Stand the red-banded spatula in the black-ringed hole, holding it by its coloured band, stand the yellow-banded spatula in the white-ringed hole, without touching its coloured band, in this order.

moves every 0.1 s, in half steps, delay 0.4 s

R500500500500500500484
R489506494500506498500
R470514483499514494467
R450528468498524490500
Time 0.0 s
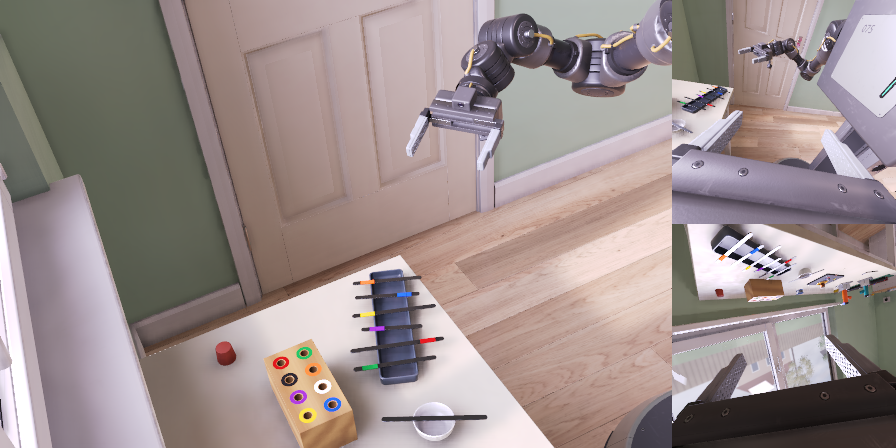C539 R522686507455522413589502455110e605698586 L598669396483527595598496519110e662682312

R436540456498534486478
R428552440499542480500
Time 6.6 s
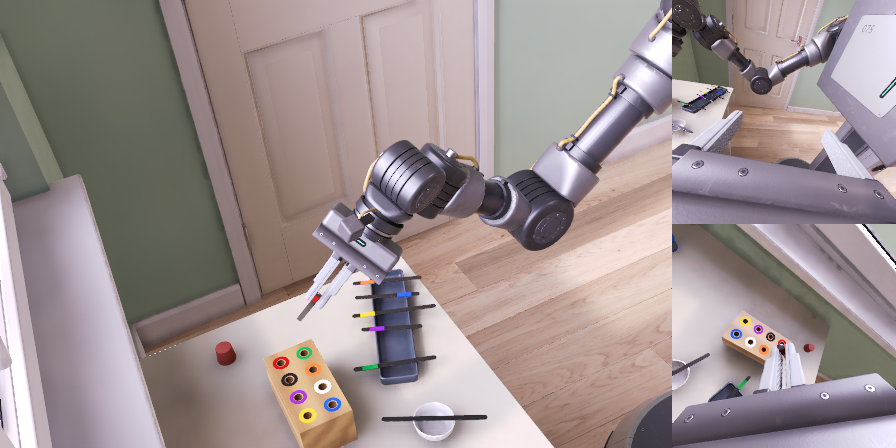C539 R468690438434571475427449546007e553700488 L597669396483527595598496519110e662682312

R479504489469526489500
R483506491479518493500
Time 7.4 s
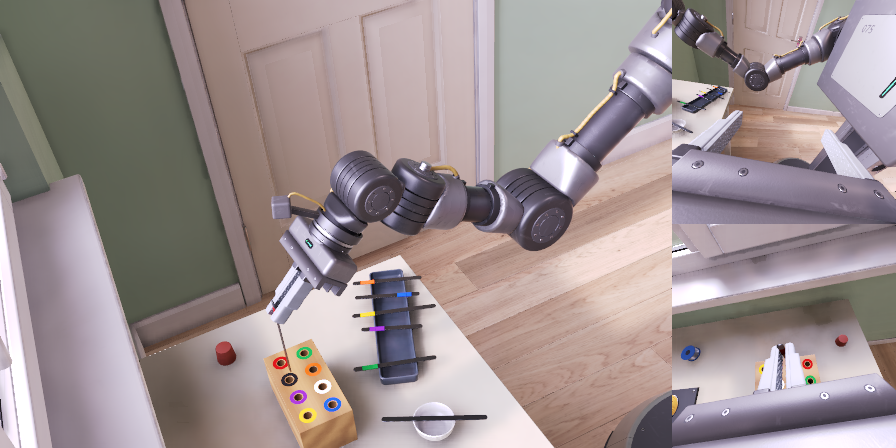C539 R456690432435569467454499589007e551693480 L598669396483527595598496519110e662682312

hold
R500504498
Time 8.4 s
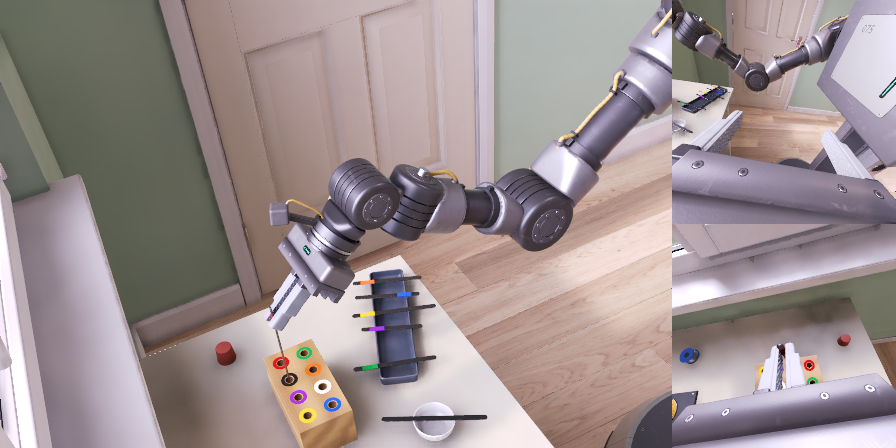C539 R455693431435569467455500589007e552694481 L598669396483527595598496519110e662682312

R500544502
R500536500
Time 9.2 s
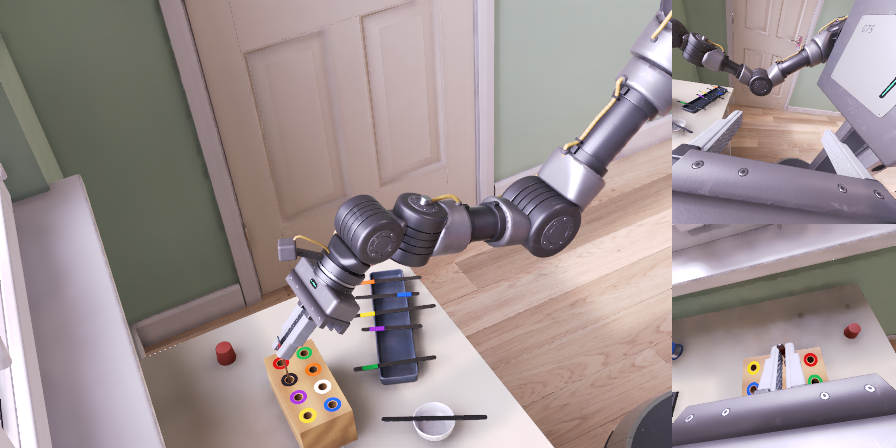C539 R455708432435569467455500589007e555700483 L597669396483527595598496519110e662682312

hold
R500500500500500498521
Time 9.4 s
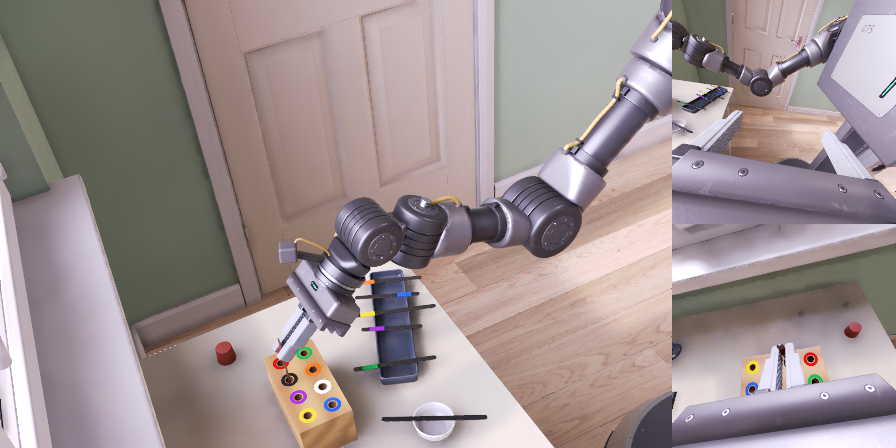C539 R455709432435569467455500589007e555700483 L598669396483527595598496519110e662682312

hold
hold
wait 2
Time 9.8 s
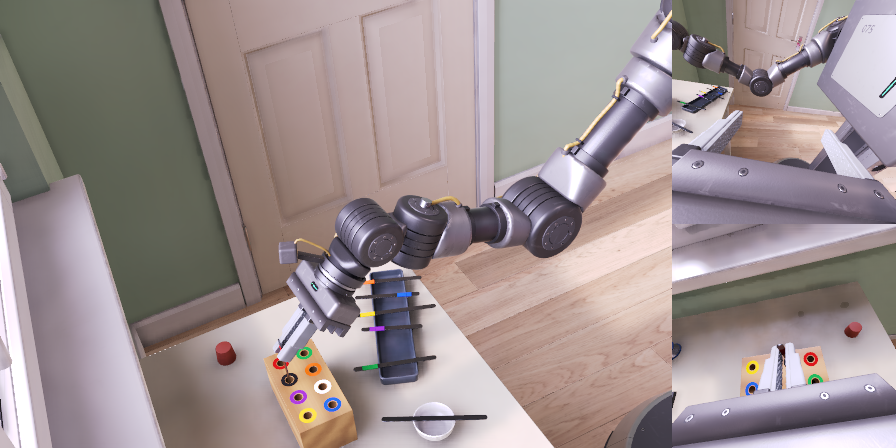C539 R455709432435569467455500589007e555700483 L598669396483527595598496519110e662682312

hold
R507494505
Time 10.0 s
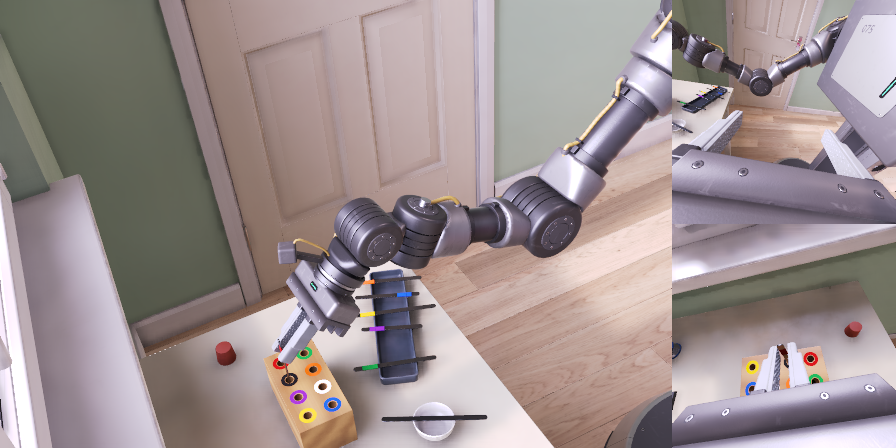C539 R455709432435569467455500589019e555699483 L598669396483527595598496519110e662682312

R521486511
R538476518
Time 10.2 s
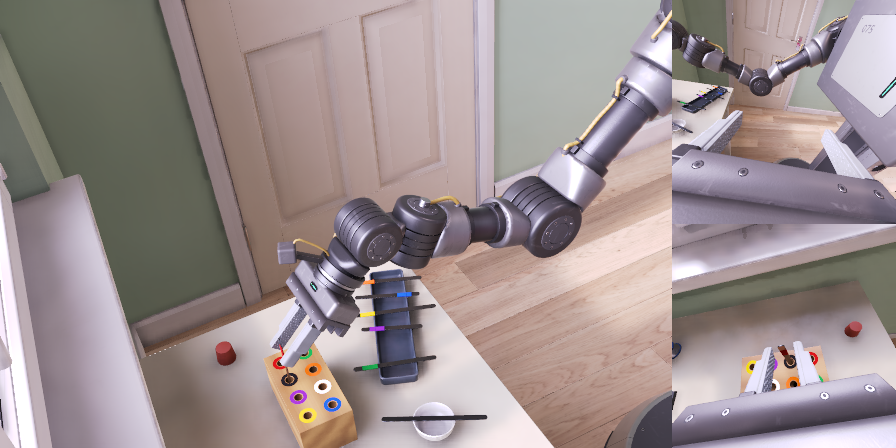C539 R455709432436569467455500589028e555699483 L598669396483527595598496519110e662682312

R551468524
R551464526
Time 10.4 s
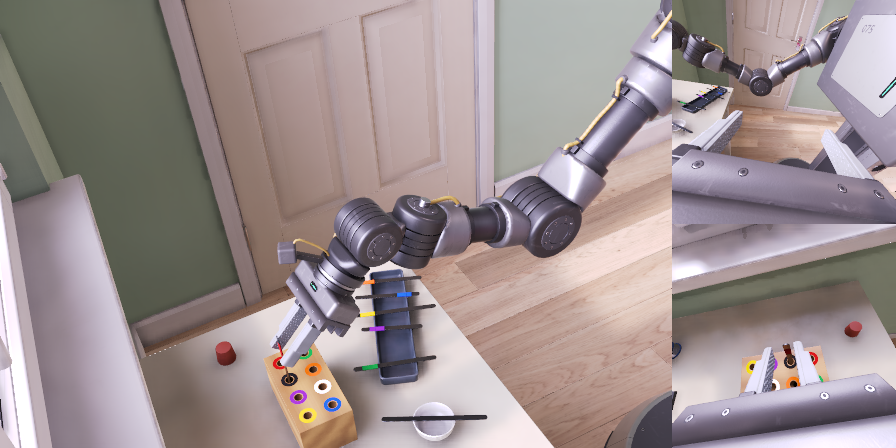C539 R455709432436569467455500589028e555699483 L598669396483527595598496519110e662682312

R543470523
R528480514
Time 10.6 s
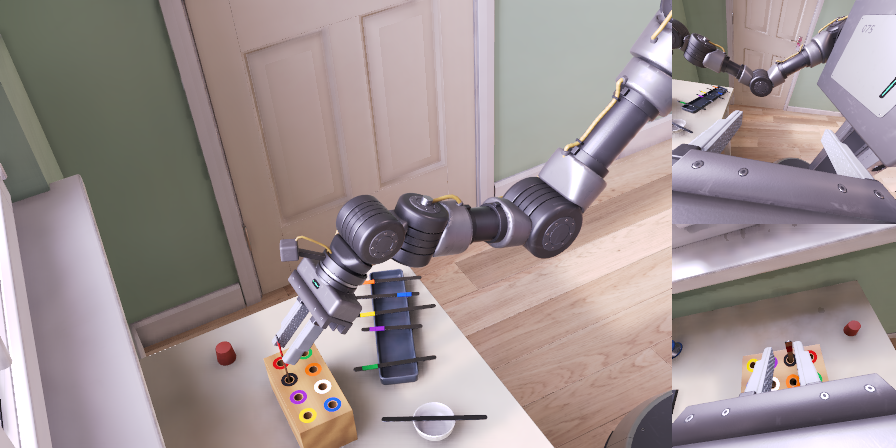C539 R457708432436569467455500589028e556700483 L597669396483527595598496519110e662682312

hold
hold
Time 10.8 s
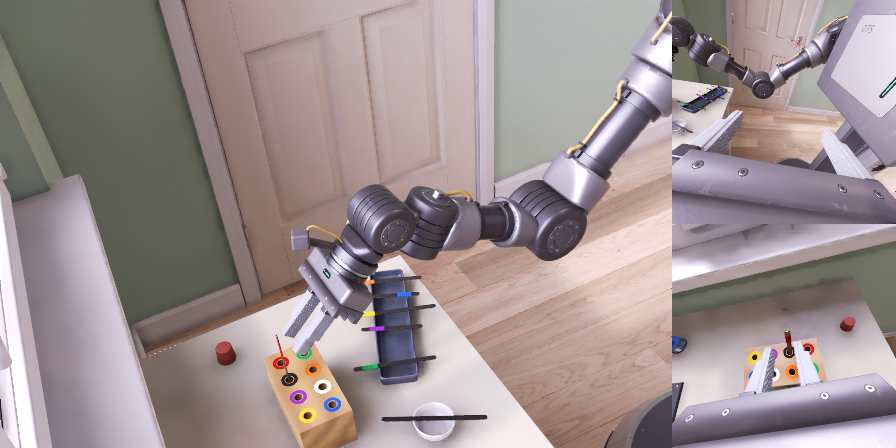C539 R462705435435569467455500589028e558703484 L597669396483527595598496519110e662682312

R500500500
hold
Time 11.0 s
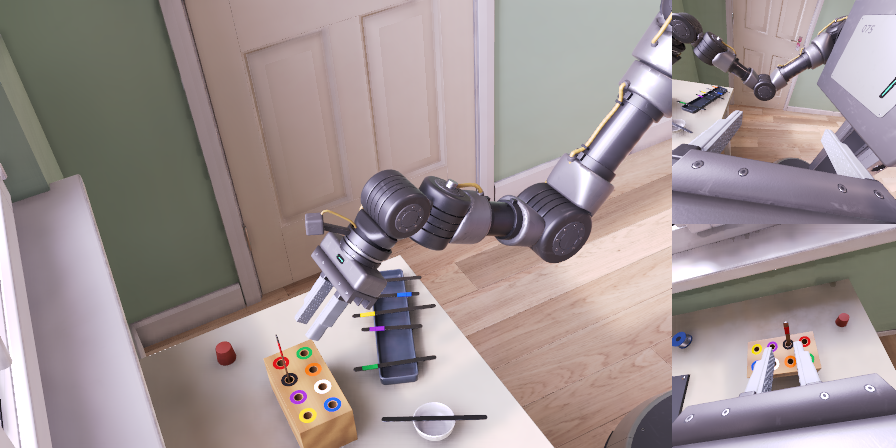C539 R466701437435569467455500589028e560705485 L598669396483527595598496519110e662682312

R502500500502498502500
R507502505509490505500
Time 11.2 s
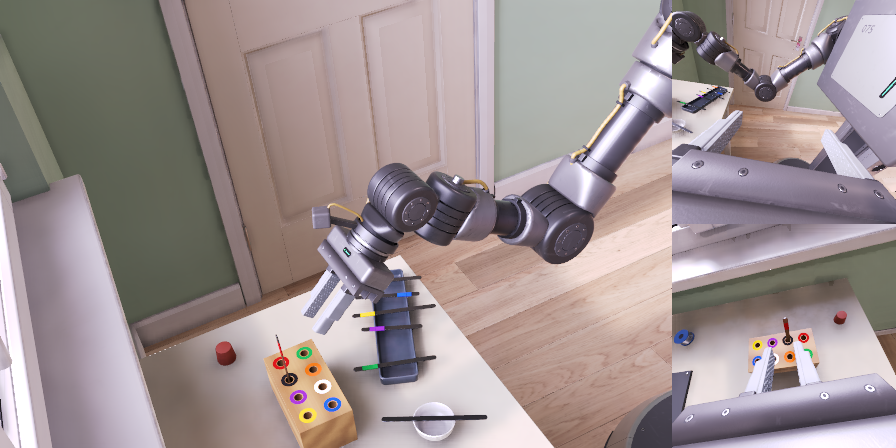C539 R468700438435569467455500589028e561706485 L598669396483527595598496519110e662682312

R517506509521480507500
R526510516533468511500
R533514519540460516500
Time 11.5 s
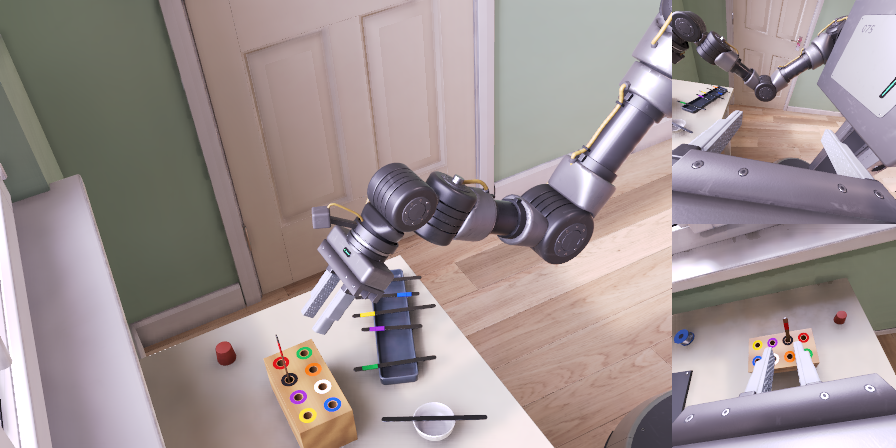C539 R468700438436569467455500589028e561706485 L597669396483527595598496519110e662682312

R539518524548452519500
R544520527552446520500
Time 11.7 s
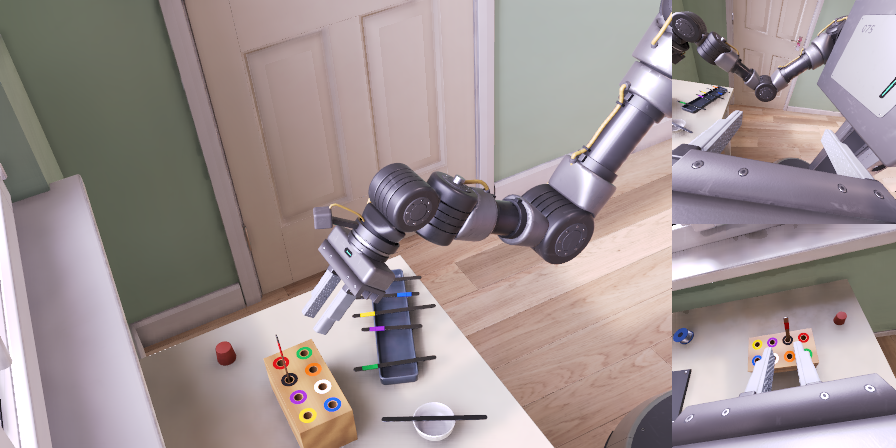C539 R468700438435569467453498588028e561706486 L598669396483527595598496519110e662682312

R546522531556444519500
R548524532558444519500
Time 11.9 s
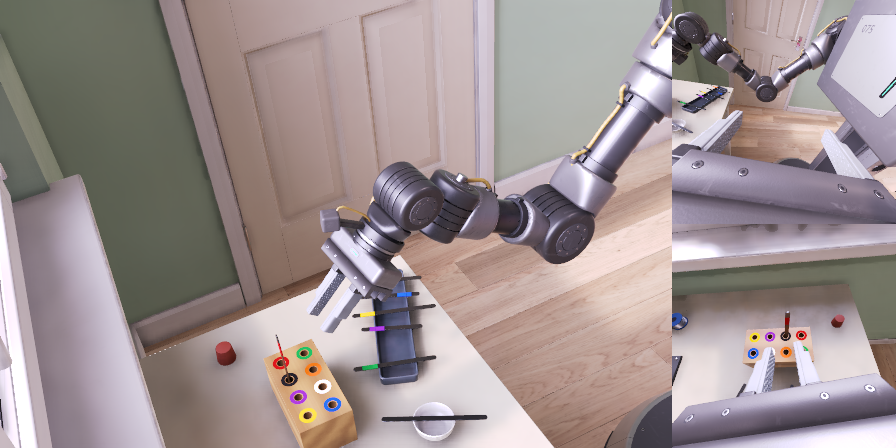C539 R472702440436570468442483580028e563709488 L597669396483527595598496519110e662682312

R547524534558444519500
R547526534556446519500
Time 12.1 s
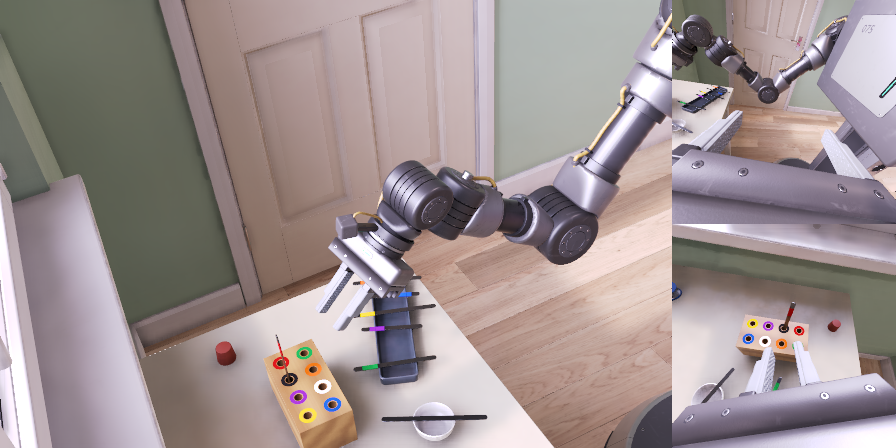C539 R475703441436571469434471570028e564710489 L598669396483527595598496519110e662682312

R547528536556446519500
R547528538558444519500
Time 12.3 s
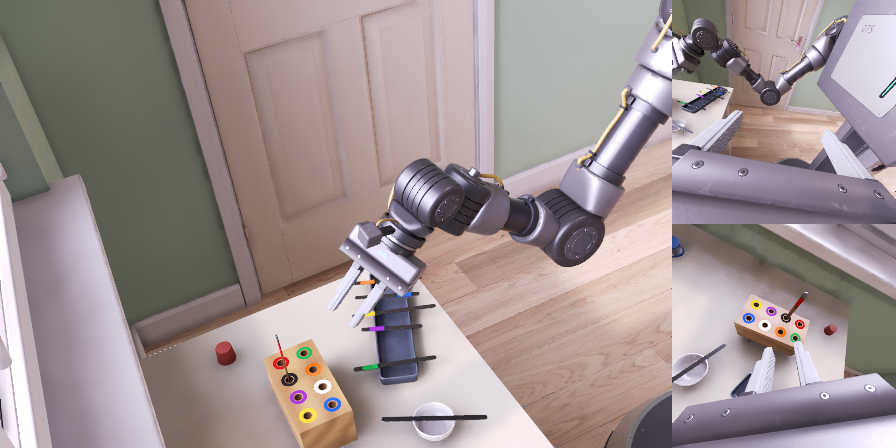C539 R479705444437572470425455549028e567712489 L598669396483527595598496519110e662682312

R547528538558446517500
R549528540558446515500
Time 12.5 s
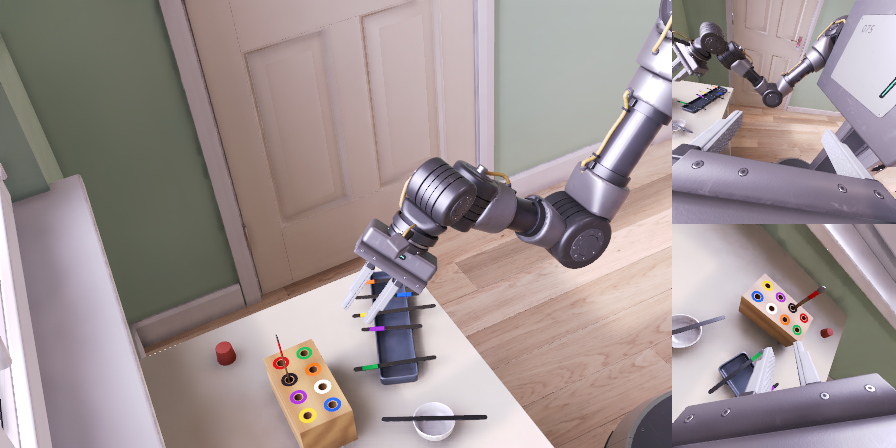C539 R484707448438573473422442524028e571715490 L598669396483527595598496519110e662682312

R548530542558446515500e544520501
R548530542558446515500
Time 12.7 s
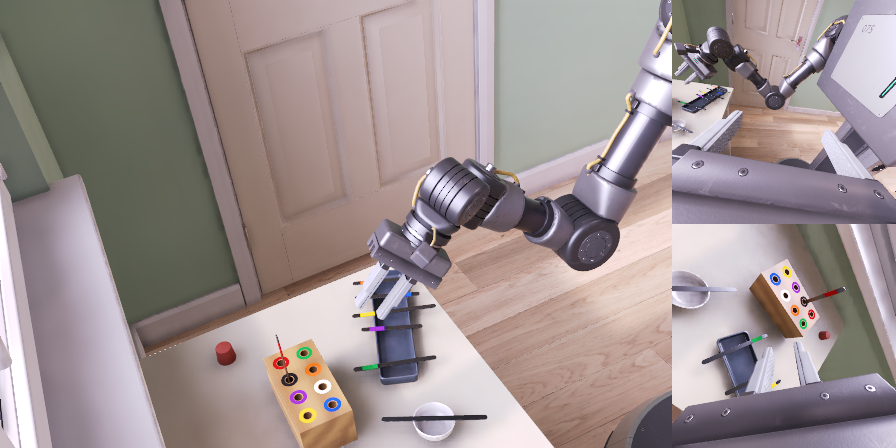C539 R488710451437574475424435498028e574717491 L598669396483527595598496519110e662682312

R548530542558446515500
R548530544559448513500
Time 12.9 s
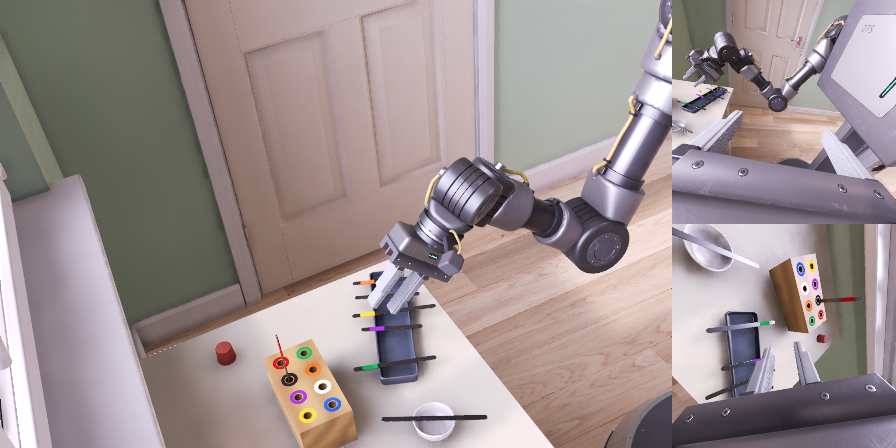C539 R494714456437575479433434465028e581721492 L598669396483527595598496519110e662682312

R548530546561448511500
R546530543561450511500
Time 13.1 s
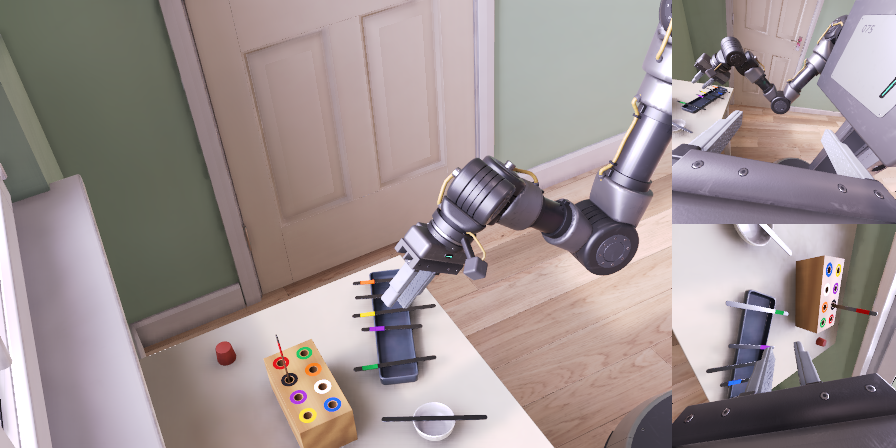C539 R498716459437575481442438447028e583722492 L597669396483527595598496519110e662682312

R539526538553456510500
R533522533543462507500
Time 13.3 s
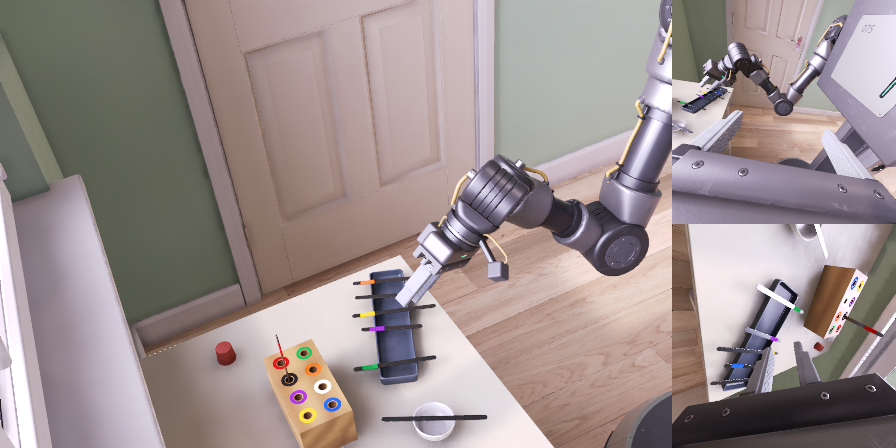C539 R503718463436575484457448426028e588724494 L598669396483527595598496519110e662682312

R525516524532472505500
R518512517524480504500
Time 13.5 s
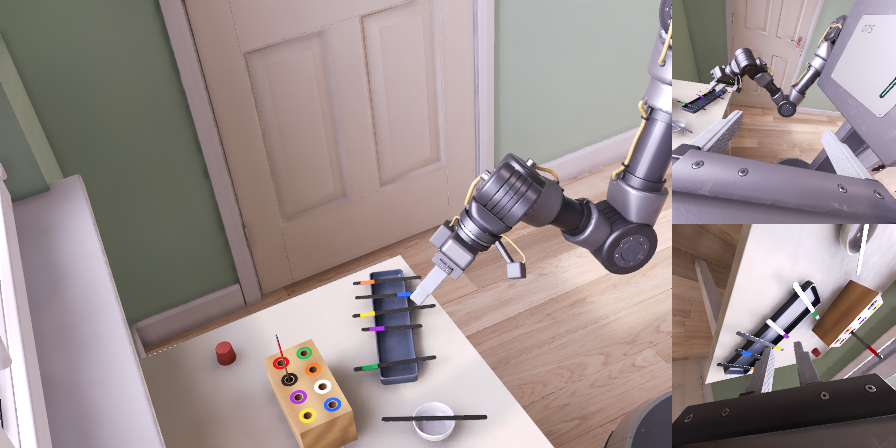C539 R507721468435575489474464411028e592726497 L598669396483527595598496519110e662682312

R509506509514490502500
R505504505508496499500
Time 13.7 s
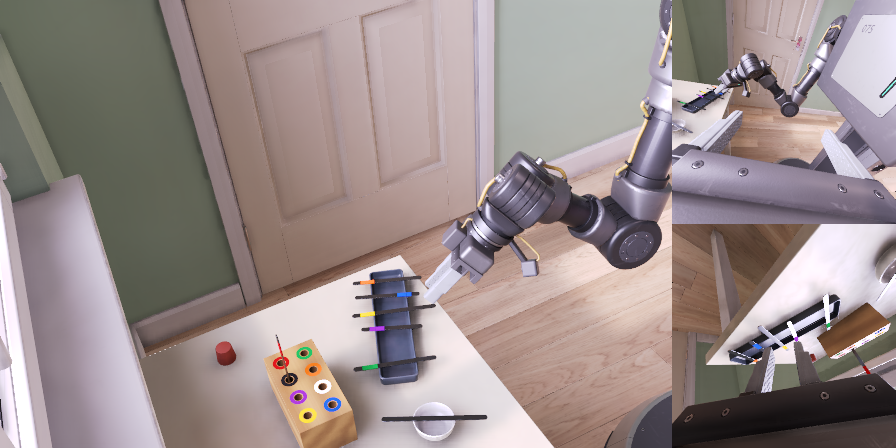C539 R511724472433574493490481402028e595728502 L598669396483527595598496519110e662682312

R502502502
R502502500500498500500
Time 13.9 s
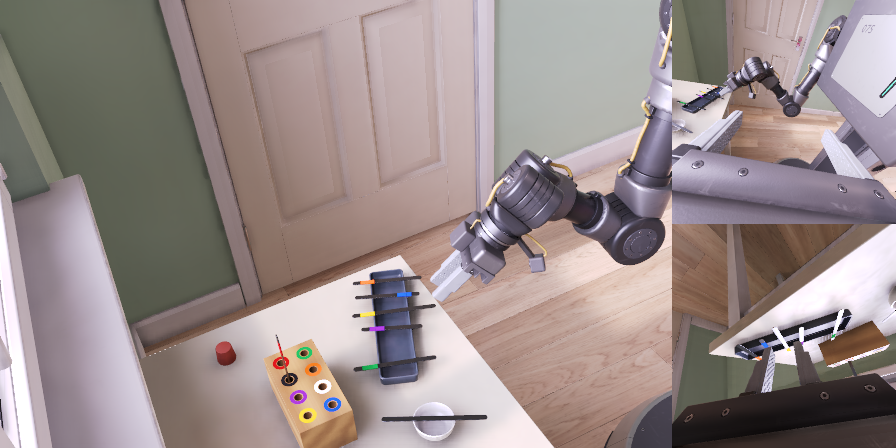C539 R514726474433574494501493400028e598729505 L598669396483527595598496519110e662682312

R500500500
hold
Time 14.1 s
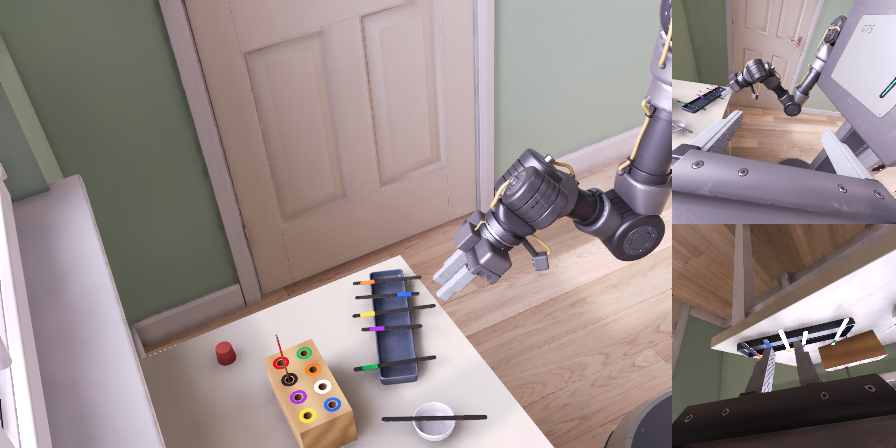C539 R515727476432573496505499400028e598729507 L598669396483527595598496519110e662682312

hold
R500500500
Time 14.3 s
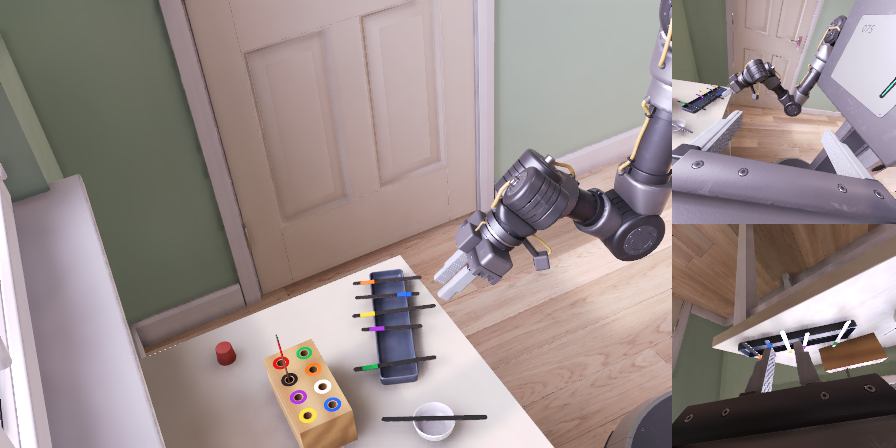C539 R515727476432574496506500400028e598729507 L598669396483527595598496519110e662682312

hold
hold
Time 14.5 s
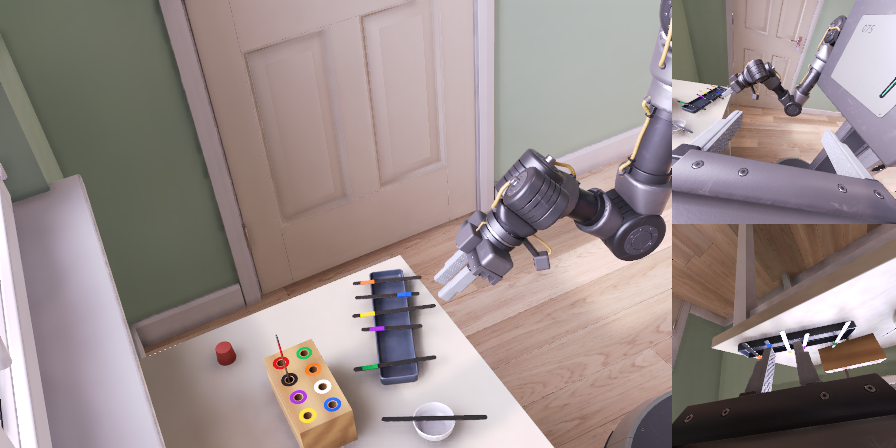C539 R516727476432574496507500400028e598729507 L598669396483527595598496519110e662682312

R492510501
R482520499
R472530498
R468534497e435480581
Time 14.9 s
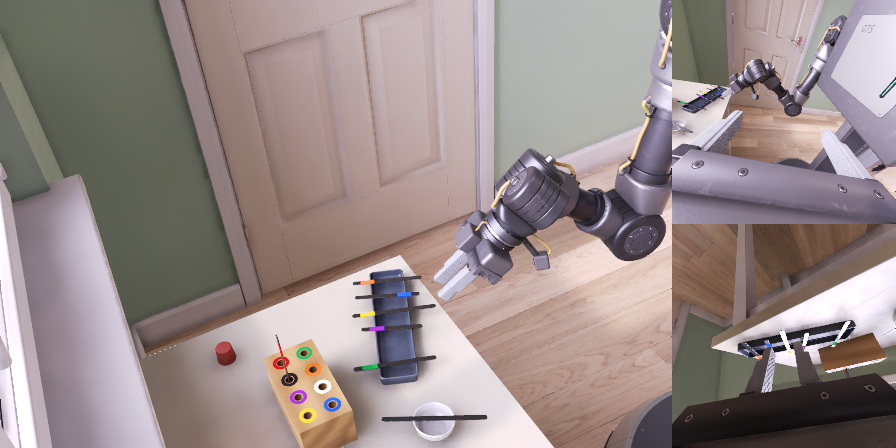C539 R515727476432573496506500400028e598729507 L598669396483527595598496519110e662682312

R468534499500502500500e430472584
R472532500e434468575
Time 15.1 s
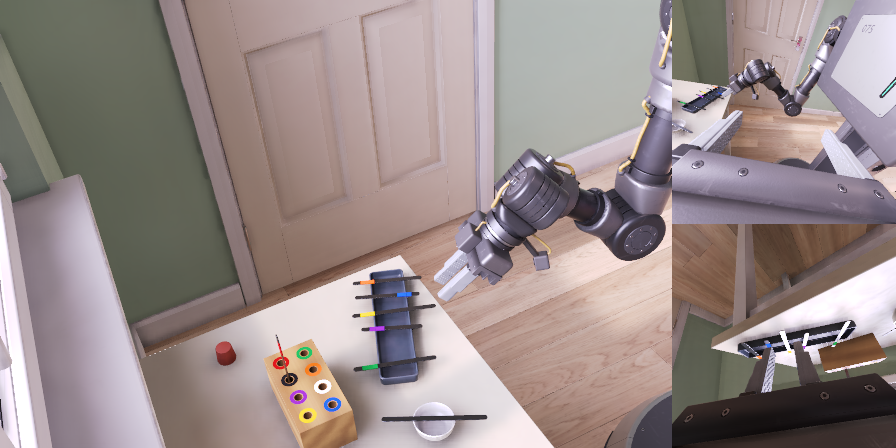C539 R515727476432573495506500400028e598729508 L598669396483527595598496519110e662682312

R480524499e450474549
R488516500e467480533
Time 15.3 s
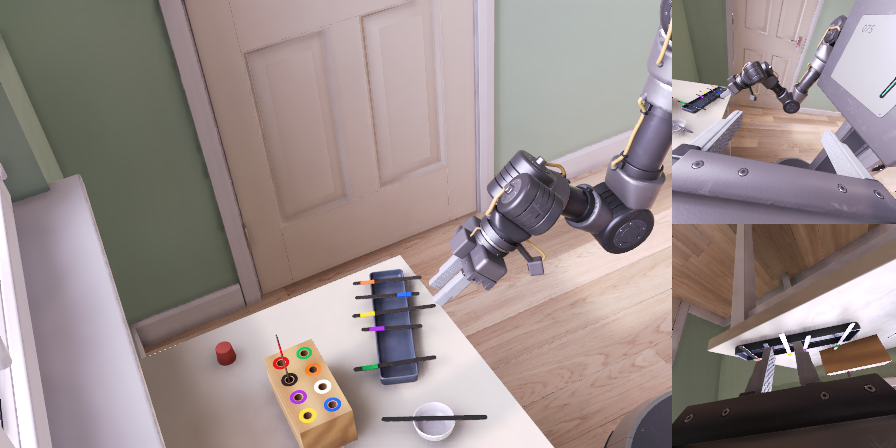C539 R513730475432573496506500400028e593728513 L598669396483527595598496519110e662682312

R494506499e485490516
R498502500e495496505
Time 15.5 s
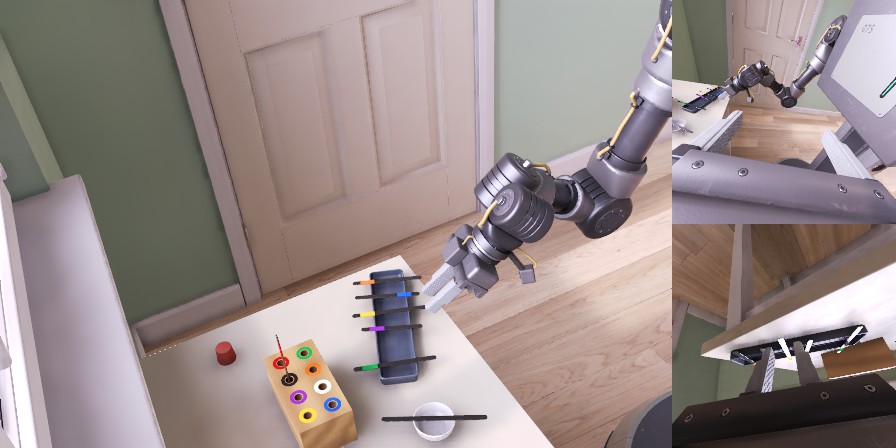C539 R509734475432573497505500400028e583724525 L597669396483527595598496519110e662682312

Re500500498
R500500500500500500472
